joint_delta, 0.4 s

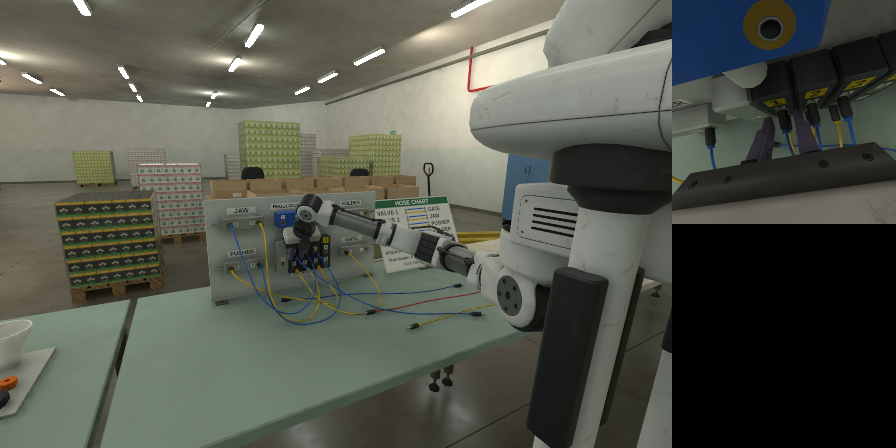R joints 23 83 -72 80 50 -84 52, 944 158 146, 59 0 -81, 0 -100 0, 28. Torso joints 606. Base. Camera -26 490 475, 87 -44 -21, -44 -90 1

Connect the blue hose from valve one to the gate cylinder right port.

R532512522584502410578500
